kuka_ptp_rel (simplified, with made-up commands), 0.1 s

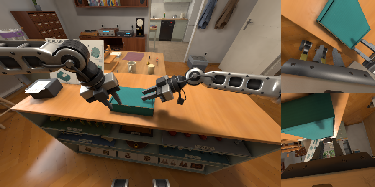R joints 85 49 -95 109 -61 32 -43, 440 -18 119, 12 84 -53, -99 13 0, 30. L joints 108 48 -101 124 -82 69 -88, 377 106 131, 13 -26 -96, 28 -92 29, 30. Torso joints 334. Base. Head 0 42. Camera 124 1 414, 74 0 -67, 0 -100 0

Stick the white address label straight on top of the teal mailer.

R: PTP_REL {A1 0.84, A2 -2.87, A3 1.54, A4 -3.54, A5 0.33, A6 6.08, A7 -6.12}
L: PTP_REL {A1 -1.76, A2 6.43, A3 0.90, A4 -1.26, A5 4.18, A6 -1.75, A7 -0.60}
